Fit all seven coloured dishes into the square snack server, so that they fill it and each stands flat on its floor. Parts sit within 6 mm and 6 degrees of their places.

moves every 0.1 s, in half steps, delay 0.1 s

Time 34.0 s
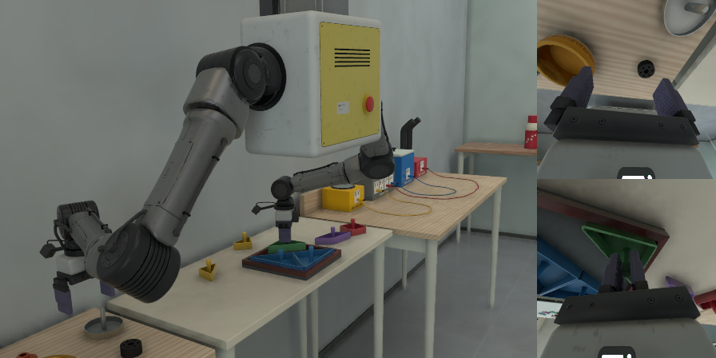C512 R508642680500600500511500599016e581570654 L400619512500600500558500581094e448574446

hold
hold
hold
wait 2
R500484500
R502468501
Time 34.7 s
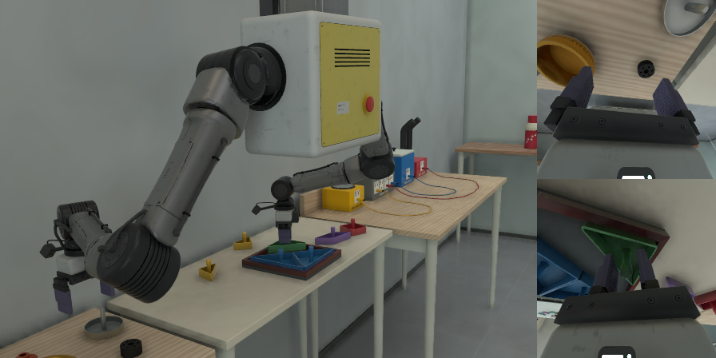C512 R508642680500600500511500599032e581569654 L400619512500600500558500581094e448574446

R507452504500502500500
R517448510500506500500
R543460525500516500500
R570478542500526500500
R592492553500530500500
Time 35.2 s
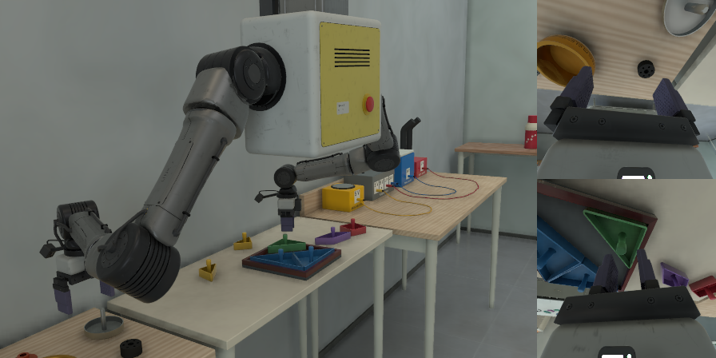C512 R514631684500600500519500598032e590561657 L400619512500600500558500581094e448574446

R599498557500534500500
R599500557500534500500
R599502557500534500500
R593506555500532500500
R582512547500530500500
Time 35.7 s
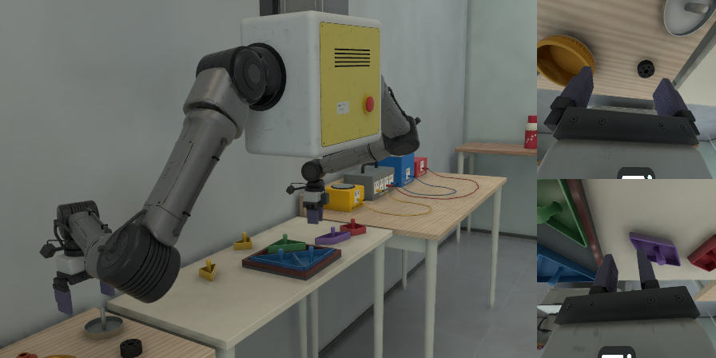C512 R540631699499600500547500588032e603550657 L400619512500600500558500581094e448574446

R559518533499522498500
R537520521499512498500
R515516510
R505512503502502499500
hold
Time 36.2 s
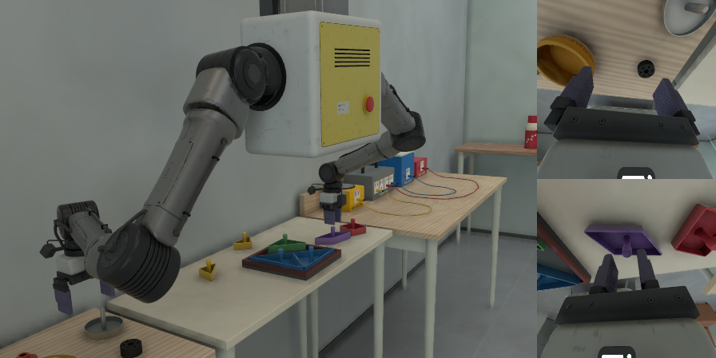C512 R552635705500600500559500581032e604550656 L400619512500600500558500581094e448574446

R500504500500500500500
hold
R500500500
R499502498
R500512500
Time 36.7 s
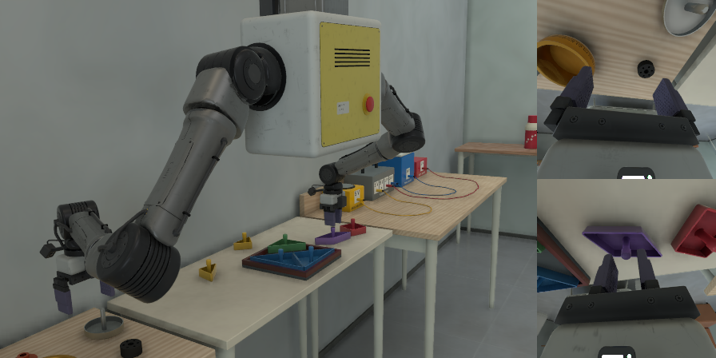C512 R552636705500600500559500581032e604551656 L400619512500600500558500581094e448574446

R499524502
R498534501
R500536500500500500476
R500530500
R500520500
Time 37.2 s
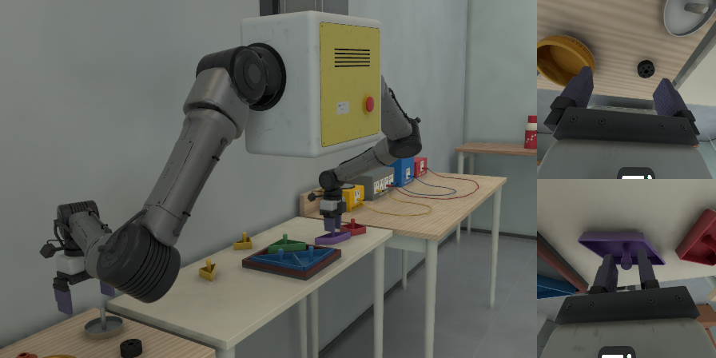C512 R552643705500600500559500581032e600556654 L400619512500600500558500581094e448574446

hold
hold
hold
hold
hold
R495482495
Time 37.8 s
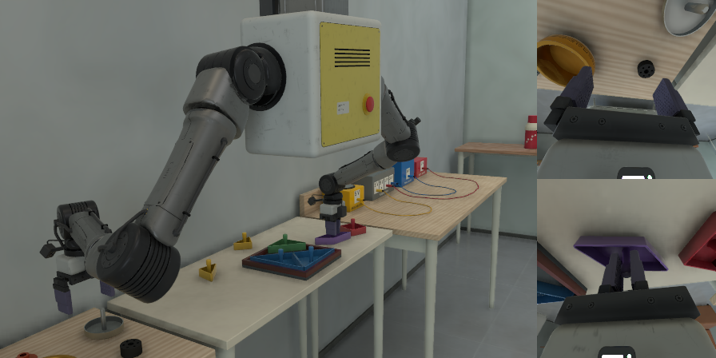C512 R552645705500600500559500581014e600557654 L400619512500600500558500581094e448574446

R484462488500498500500
R466438474500496500500
R448424463500494500500
R439426453500492500500
R436438452498492501500e500490506
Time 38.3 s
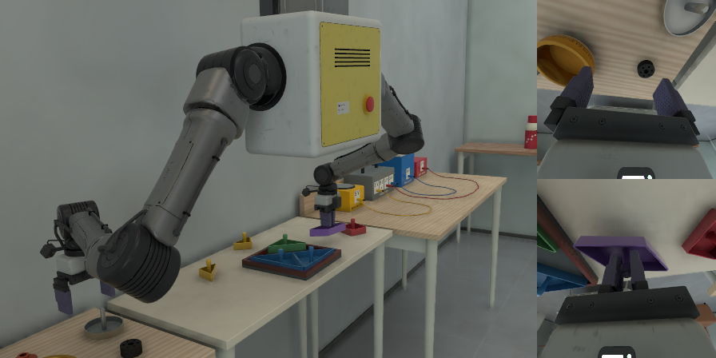C512 R543631699500600501556499583014e604549657 L400619512500600500558500581094e448574446

R436464450498492501500
R436486452500492500500
R434498450500492500500
R434500450500492500500
R436500452498492501500
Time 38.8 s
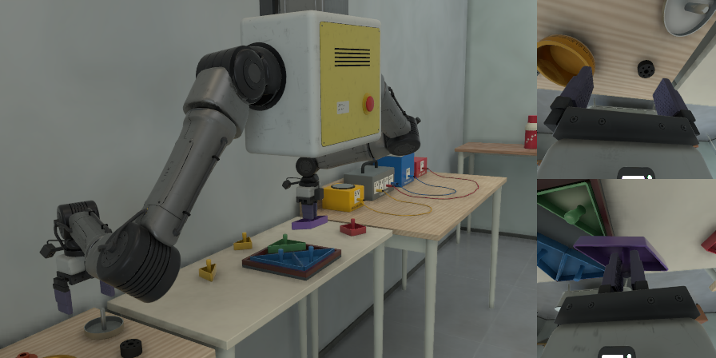C512 R527625686500600500550500587014e598556657 L400619512500600500558500581094e448574446

R436500452499492502500
R436500452501494502500
R436500450500492500500
R436502452500492500500
R436504452500492500500
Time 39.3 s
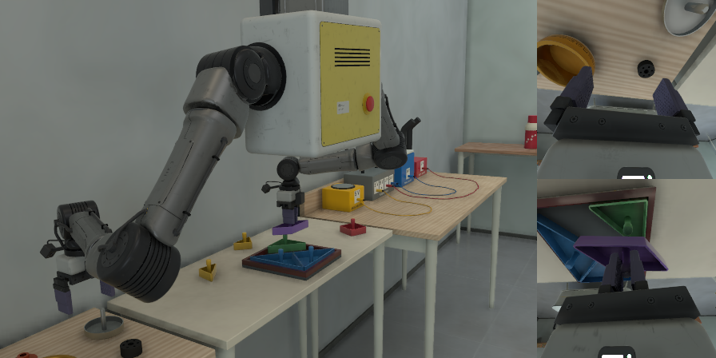C512 R510625673500600500544500590014e587566654 L400619512500600500558500581094e448574446

R439510453500492500500
R442514456500494500500
R455518465500496500500
R468518474500496500500
R484520486
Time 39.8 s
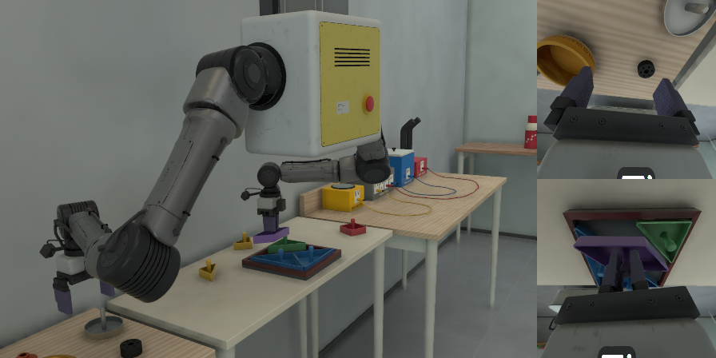C512 R495628662500600500539500592014e575574651 L400619512500600500558500581094e448574446

R495518495
R500514500
R500508500
hold
hold
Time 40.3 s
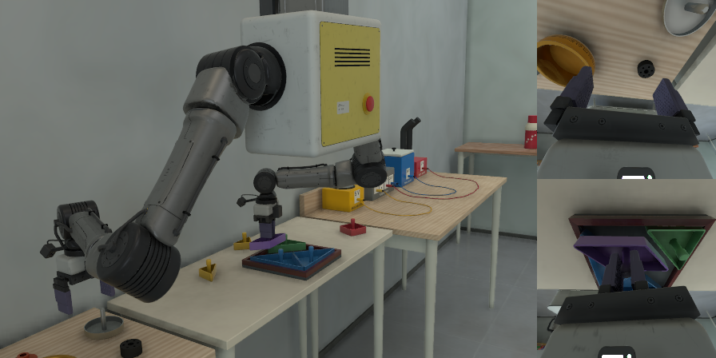C512 R494632661500600500538500593014e574576650 L400619512500600500558500581094e448574446

hold
R500512500
R500524500
R499528498500498500500
R500524500
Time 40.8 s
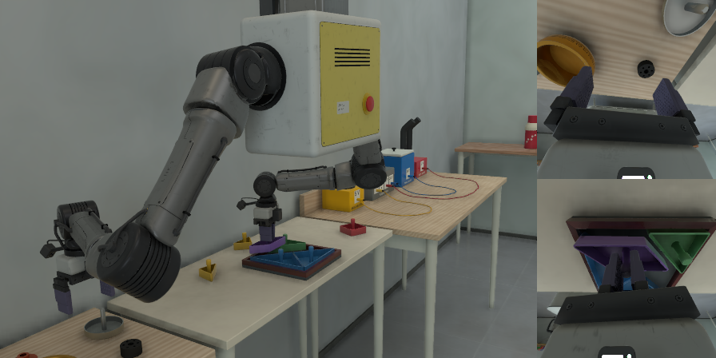C512 R494636661500600500538500593014e573577649 L400619512500600500558500581094e448574446

R500522500
R500520500
R498518501
R496516501
R496512501
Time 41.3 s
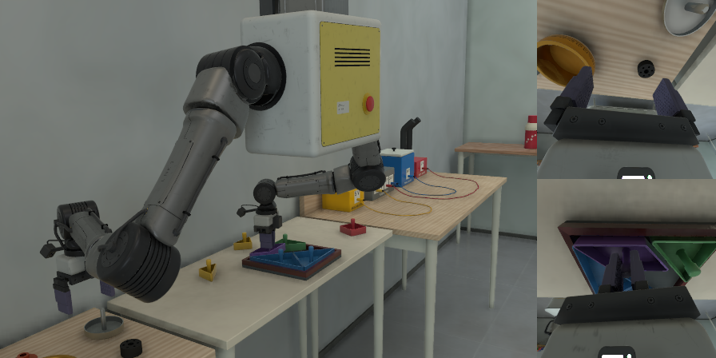C512 R493641661500600500537500593014e572578647 L400619512500600500558500581094e448574446

R498508501
hold
R501502502
hold
hold
R500500500500500500517
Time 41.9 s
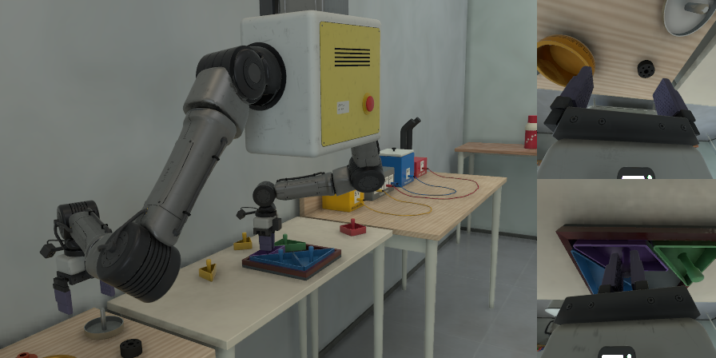C512 R493642661500600500537500593014e572578647 L400619512500600500558500581094e448574446

hold
hold
hold
hold
hold
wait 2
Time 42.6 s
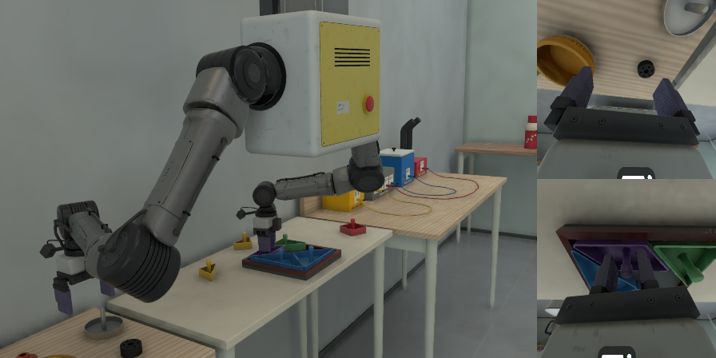C512 R493642661500600500537500593031e572578647 L400619512500600500558500581094e448574446

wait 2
R500486500
R500468500
R495452497
R487446491
R464460475
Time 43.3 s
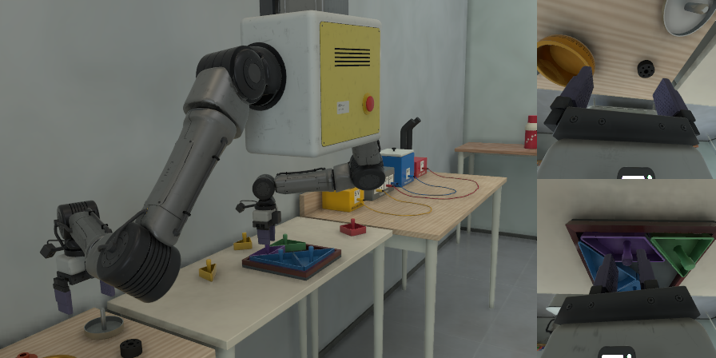C512 R492634660500600500537500593031e572577649 L400619512500600500558500581094e448574446

R442478458
R424492445500500500500
R419498442
R418500440
R419500442
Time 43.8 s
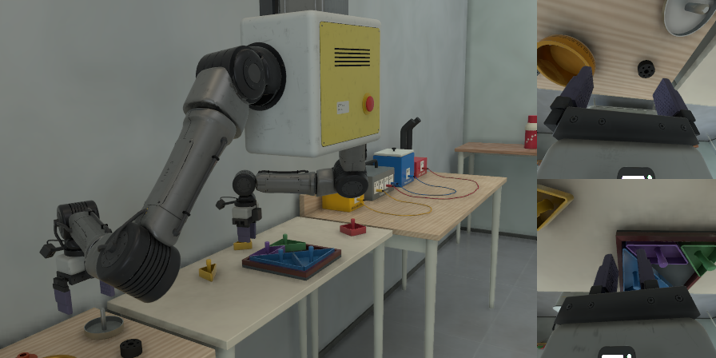C512 R474631647500600500537500593031e555583644 L400619512500600500558500581094e448574446

R417502442
R419504442
R424508445
R434512452
R451516466
